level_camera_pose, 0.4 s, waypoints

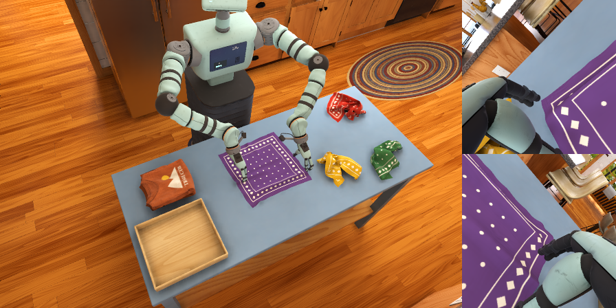R 76 1208 734, 0 100 0, 45 0 -89, 81, tips 13 -10 104, 18 87 105, 3 89 106. L 365 1206 788, 1 100 -1, -55 2 83, 81, tips 12 9 104, 18 -86 105, 3 -89 105. Base. Camera 2098, 2 82 57, 100 -3 0
R519802434500600500545500411081t500500500i500500500m500500500 L591801447501600499445502583081t500500500i500500500m500500500 B500500500

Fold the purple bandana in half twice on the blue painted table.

R519797433i500501499 L581797464501600499452501588081i500498500
